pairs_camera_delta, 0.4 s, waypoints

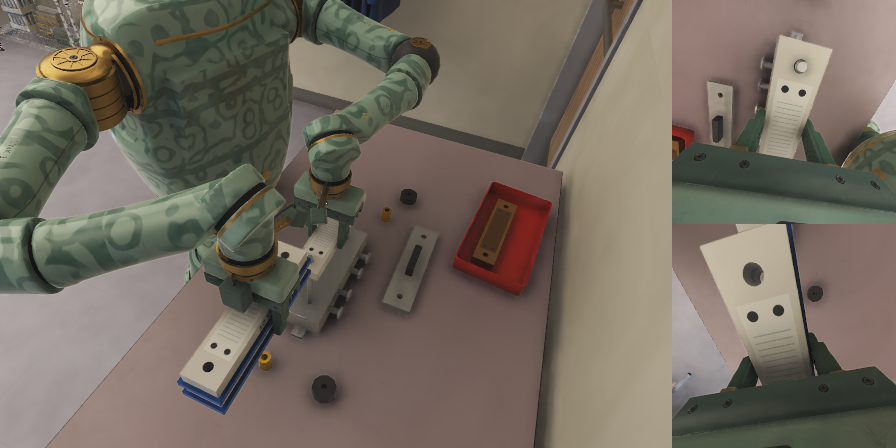R -109 127 597, -5 69 72, 91 32 -25, 59. L -17 22 796, -5 69 72, -91 -33 25, 49. Base. Camera 752, 5 -70 -72

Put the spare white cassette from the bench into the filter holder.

R: position x=+0 y=-1 z=-1 rotation rx=-0.1 ry=+0.0 rz=+0.0 grip=-10 | L: position x=-3 y=+39 z=+41 grip=-10 | base forward=+0 left=+0 turn_left=+0.0
